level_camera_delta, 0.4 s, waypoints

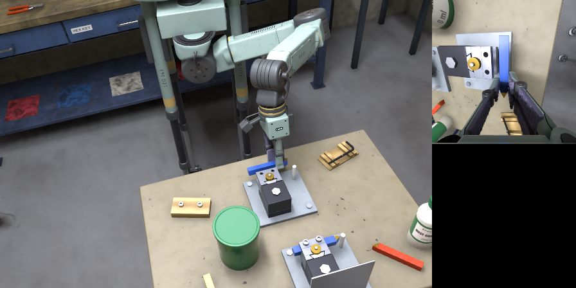R 73 834 714, 6 97 -23, -22 24 94, 15. Base. Camera 903, -8 72 68, 99 11 0

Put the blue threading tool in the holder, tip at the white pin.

R500502498500500500485 B500500500
